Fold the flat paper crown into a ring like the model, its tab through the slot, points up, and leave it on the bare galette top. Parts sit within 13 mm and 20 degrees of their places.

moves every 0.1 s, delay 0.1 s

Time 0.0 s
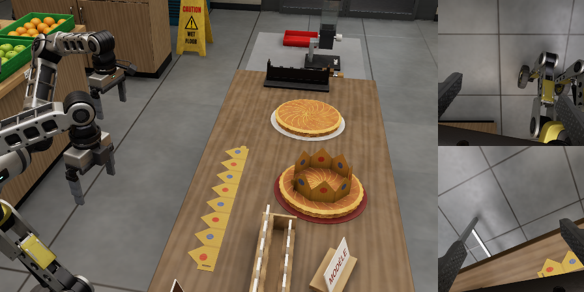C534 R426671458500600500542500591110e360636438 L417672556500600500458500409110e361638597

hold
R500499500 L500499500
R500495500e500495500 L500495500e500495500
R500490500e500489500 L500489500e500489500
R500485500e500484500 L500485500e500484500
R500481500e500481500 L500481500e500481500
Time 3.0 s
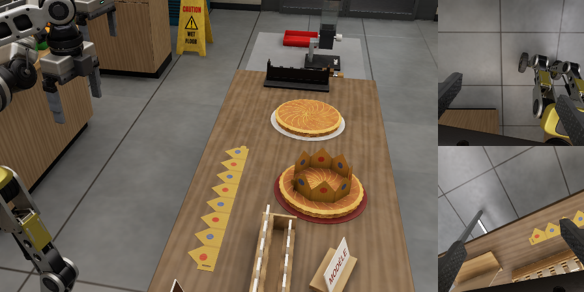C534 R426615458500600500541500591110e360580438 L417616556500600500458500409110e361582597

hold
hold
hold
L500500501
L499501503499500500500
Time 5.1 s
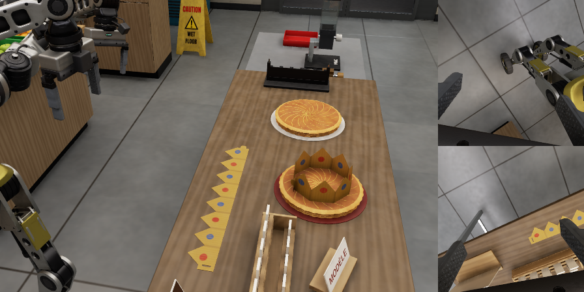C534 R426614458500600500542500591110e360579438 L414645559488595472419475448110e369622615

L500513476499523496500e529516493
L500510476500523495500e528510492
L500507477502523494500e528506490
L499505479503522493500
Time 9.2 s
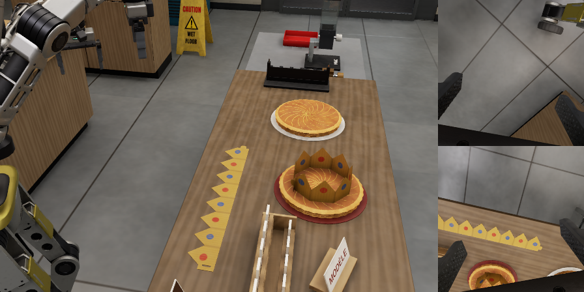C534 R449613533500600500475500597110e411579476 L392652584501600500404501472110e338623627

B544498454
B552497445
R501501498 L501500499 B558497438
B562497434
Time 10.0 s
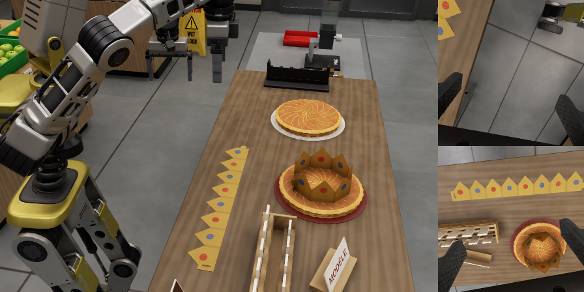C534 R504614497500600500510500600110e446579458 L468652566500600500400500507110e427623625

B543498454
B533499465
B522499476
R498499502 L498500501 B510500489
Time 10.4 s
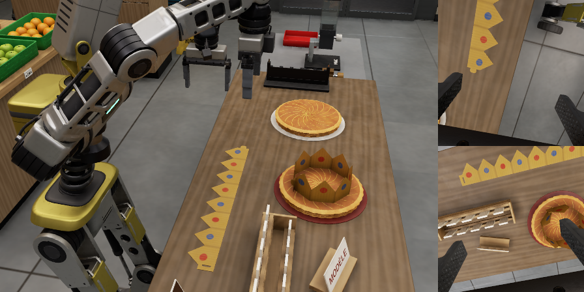C534 R520614479500600500523500597110e458579447 L493652552500600500402500520110e465623615

L497500501
hold
hold
R501500499
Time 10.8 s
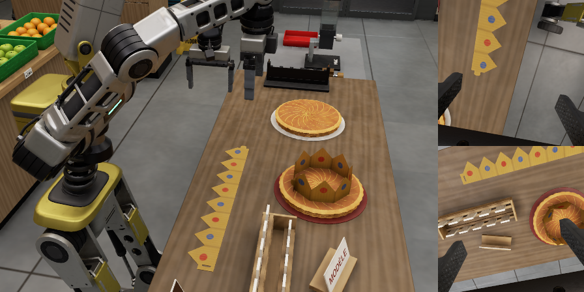C534 R520614479500600500524500597110e460579446 L494652551500600500402500521110e469623614

L501500500
hold
hold
hold
R498501495500504500460 L500504495500500500488
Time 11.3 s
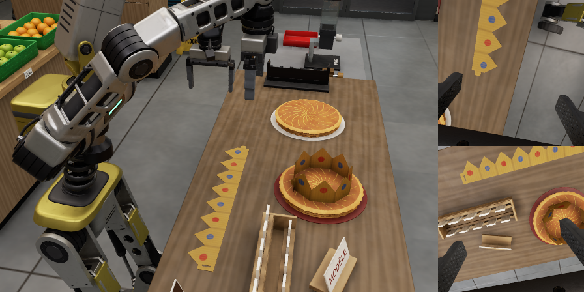C534 R521614478500600500524500597110e460579446 L495652551500600500402500521110e469623614

R495502488500508500460 L501508488
R491504477500515500460 L501515476
R488507468500523500479 L502521466
R485509461500528500500e483490458 L503526460
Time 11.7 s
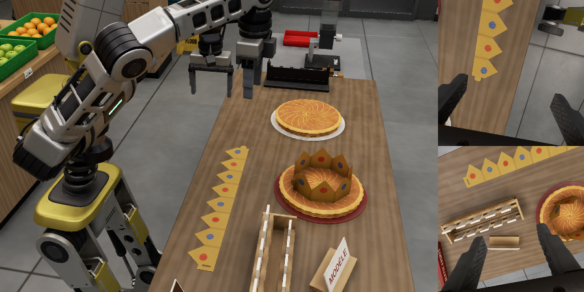C534 R519615473500600500536500593059e457576440 L495656546500600500402500521098e473622611

R483509458500530500500e483495453 L503529457
R483509456501531500500e482499455 L502530455
R483508456500532500500e481502458 L502529455
R483508457500532500500e483507458 L503529456
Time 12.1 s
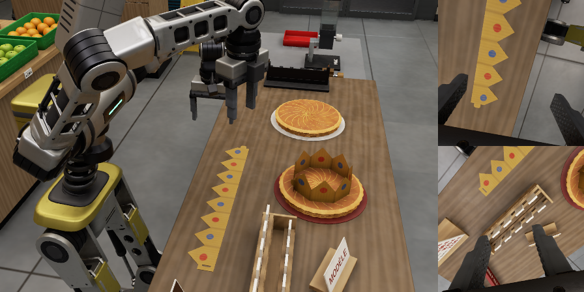C534 R511619453500600501577500564050e447573416 L496670525500600501402500521098e492620594

R482509457500531501500e482509459 L503531457499501500500
R482510456500531501500e482511462 L503534461
R483509457500531500500e481514464 L502538467
R483509457500532500500e479514467 L502540475
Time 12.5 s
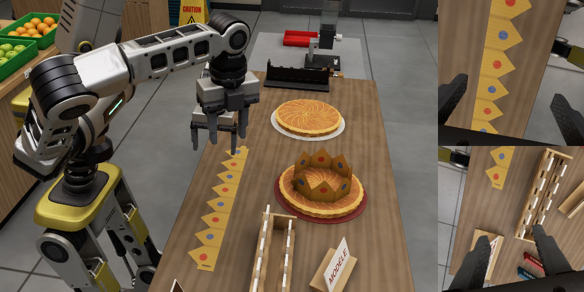C534 R504623436500600501596500527050e440577403 L497682509500600500402500522098e502623580

R483508457500532500500e479515470 L502538482
R483508457499531501500e479516472 L501528489
R483510457499531501500e479519474 L501517494
R483512459500531500500e479520476 L501508497
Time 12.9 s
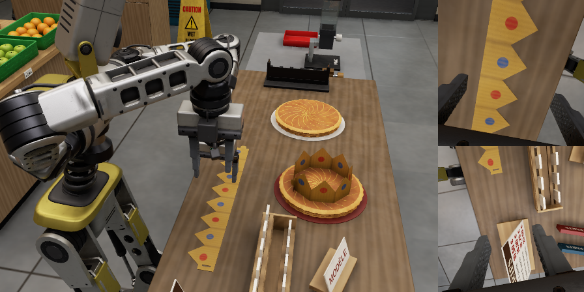C534 R496627417500600500598500479050e431584389 L498698500500600500402500522098e506631571

R484515461500531500500e480523477
R486521464500532500500e483524479
R488528469500531501500e485527480
R490532475500528501500e488527483
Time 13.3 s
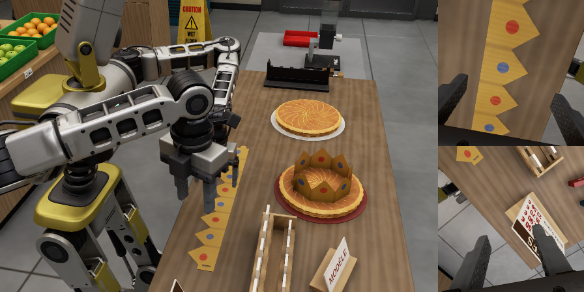C534 R489634399500600501577500436050e422594378 L498700499500600500402500522098e506632570

R492531480499525500500e489522487
R494523486499519500500e492516491
R497513492500511500500e496511495
R499506497500505500500
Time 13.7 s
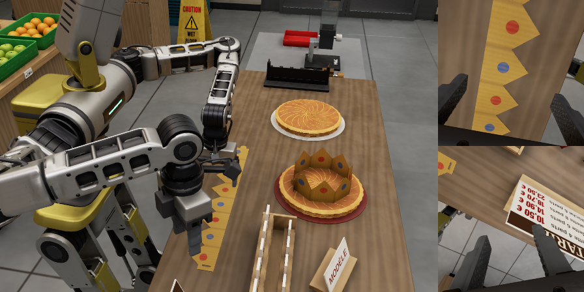C534 R486646390500600500548500412050e417604372 L498700499500600500402500522098e506632570

hold
hold
hold
L502506501
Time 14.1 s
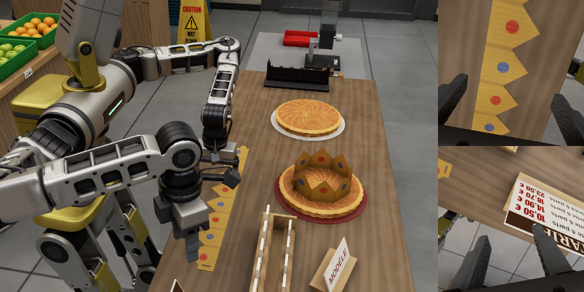C534 R485648389500600500544500410050e417605371 L498700499500600500402500522098e506632570

L504513502
R500500500 L506523502501500500500
L507531502e501511496
L504532501500501500500e500514498
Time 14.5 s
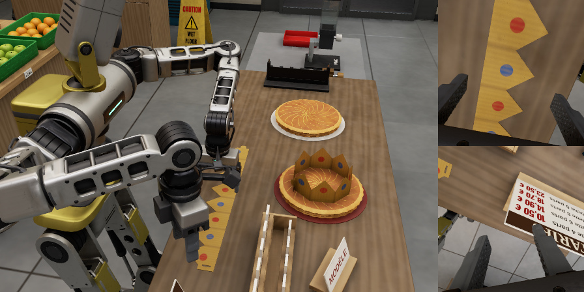C534 R485648389500600500544500410050e417605372 L500708500500600501402500522098e506635570

L501529501e499516498
L500522500e500511497
L500515500
L501508500
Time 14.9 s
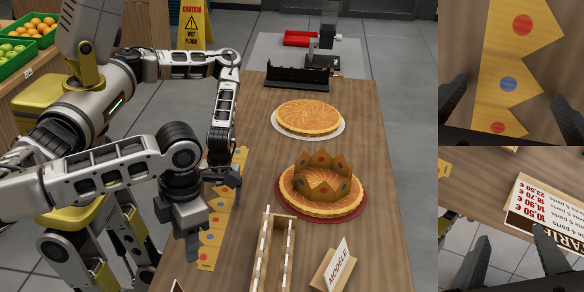C534 R485648389500600500544500410050e416605371 L500719500500600500403500523098e506640568

L500504500
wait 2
L499504500
L499506500
hold
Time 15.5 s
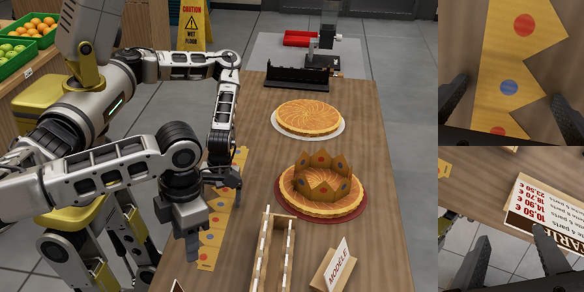C534 R485648389500600500544500410050e417605371 L501721500500600500403500523098e506642568

hold
L499505500
L499504500
L499503500
L499503500500499500476
hold
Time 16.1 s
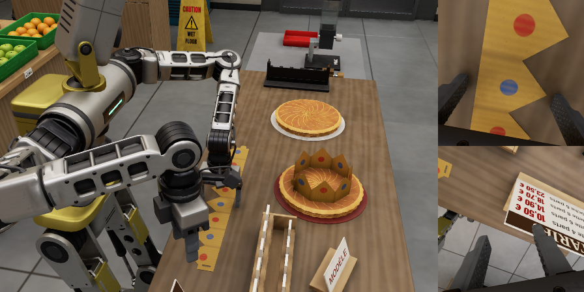C534 R485648389500600500544500410050e417605371 L501721500500600500403500523098e506642568

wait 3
L499503500500500500493
L499503500500500500504
L499500500
L499496500
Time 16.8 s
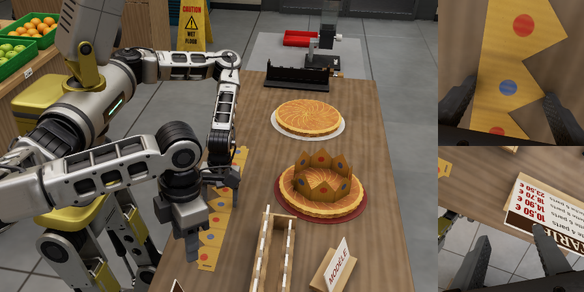C534 R485648389500600500544500410050e416605371 L500721500500600500402500522079e506642568

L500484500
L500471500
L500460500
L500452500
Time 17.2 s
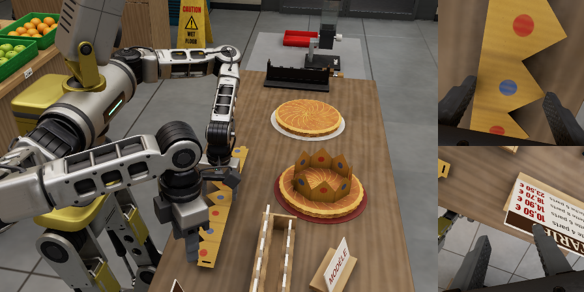C534 R485648389500600500544500410050e417605371 L500712500500600500402500522079e506639569

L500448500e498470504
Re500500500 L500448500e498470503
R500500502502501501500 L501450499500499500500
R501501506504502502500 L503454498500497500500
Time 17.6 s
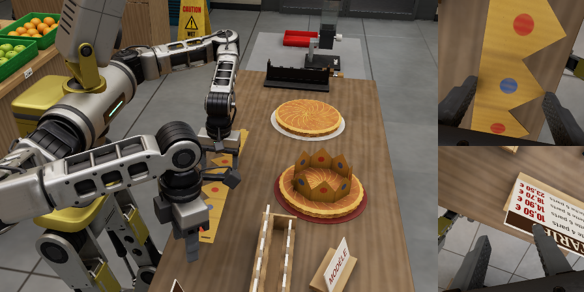C534 R485647389500600500544500410050e417606372 L500689500500600500402500522073e505627571

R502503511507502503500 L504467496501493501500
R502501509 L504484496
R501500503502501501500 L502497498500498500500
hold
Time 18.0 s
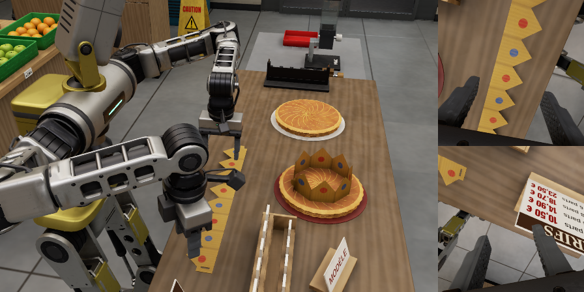C534 R486648393497600508541508409050e418605372 L502677499500600501401499515073e505620571

hold
L499507500500500500525
L499516500500501500500
L498528500500502500500
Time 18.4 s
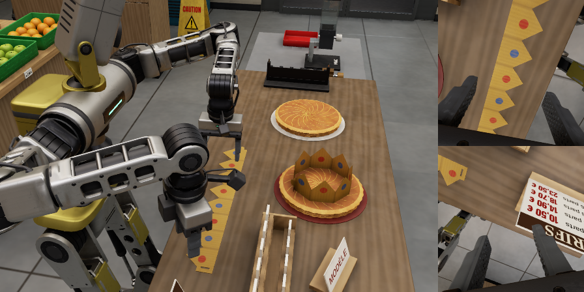C534 R486648393496600508541509409050e419605372 L502680499500600500401500515098e505622571

L497538499500502500500
L496543499500503500500
L496545499500503500500
Re500500500 L496545499500502500500e502520495
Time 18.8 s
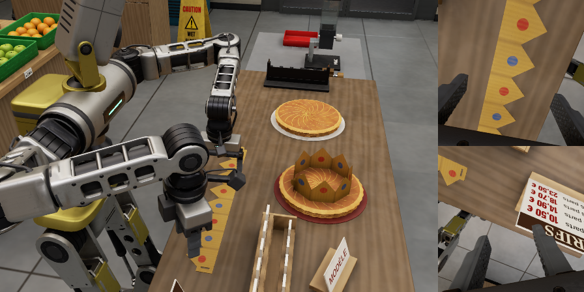C534 R486648393496600508541509409050e419605372 L500696498500600500402500519098e506629569

L497543499499502500500
L498539500
L499535500
L500526500
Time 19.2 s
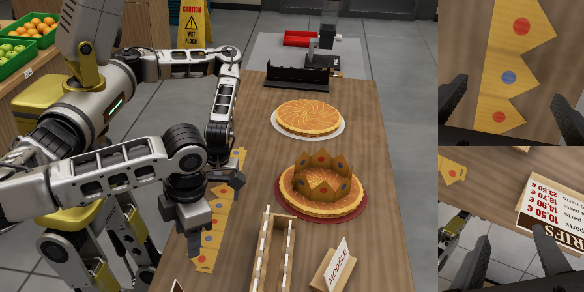C534 R486648393496600508541509409050e419605372 L499714498500600500402500521098e507638567

L500517500
L500510500
L500505500
L500504500
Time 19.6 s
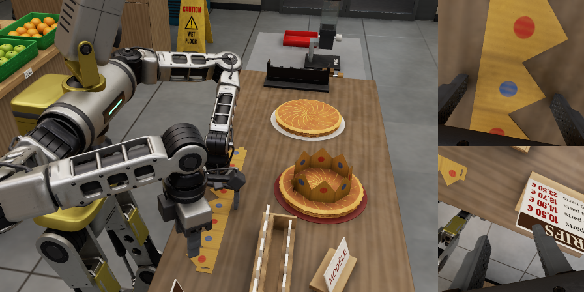C534 R486648393497600508541509409050e419605372 L499721498500600500402500521098e507643566

hold
L500504500500500500500
hold
L500504500500500500475
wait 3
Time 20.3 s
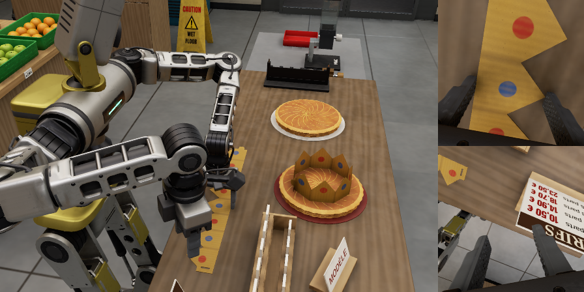C534 R486648393497600508541509409050e419605372 L499721498500600500402500521079e507643566

hold
L500504500500500500492
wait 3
L500501500
L500497500
L500485500
L500471500e501482504
L500460501e501474505
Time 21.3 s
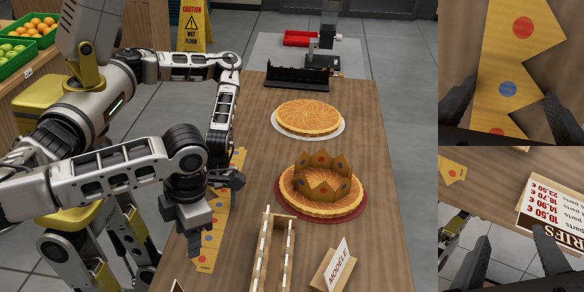C534 R486648393496600508541509409050e419605372 L499718498500600500402500521079e507641566

L500452500
L500448500
L500448500
L501451499500499500500
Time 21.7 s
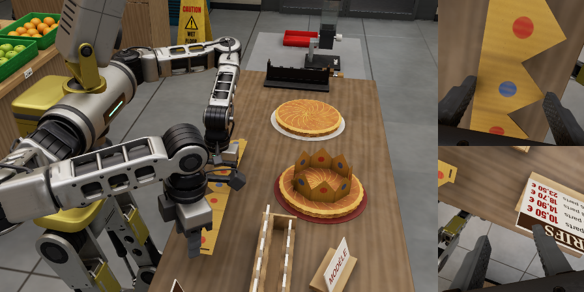C534 R486648393496600508541509409050e419605372 L499695498500600500402500521079e506627569

R500500501 L502454498500497500500
R500501503502501501500 L505463496500493500500
R501501506504501502500 L508474493500488500500
R503502512508503503500 L511483490500485501500e501487490
